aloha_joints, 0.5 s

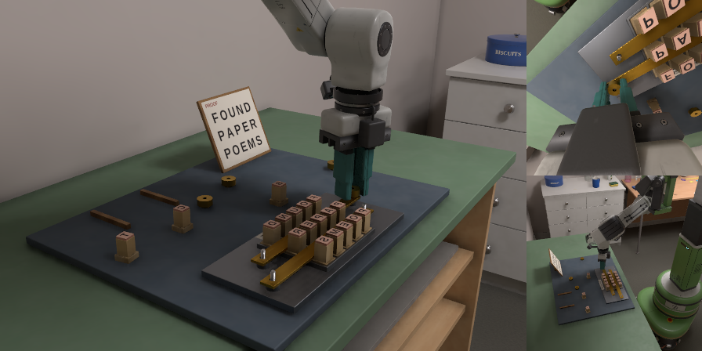R joints -34 92 135 123 -63 -52 113, 590 -63 52, 0 -1 -100, 52 85 0, 22. Torso joints 503. Base. Camera 335 718 385, 43 -83 -36, -89 -46 0
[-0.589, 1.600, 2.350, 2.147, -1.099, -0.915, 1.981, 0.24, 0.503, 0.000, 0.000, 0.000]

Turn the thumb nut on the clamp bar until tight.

[-0.591, 1.600, 2.347, 2.151, -1.100, -0.919, 2.033, 0.40, 0.503, 0.000, 0.000, 0.000]
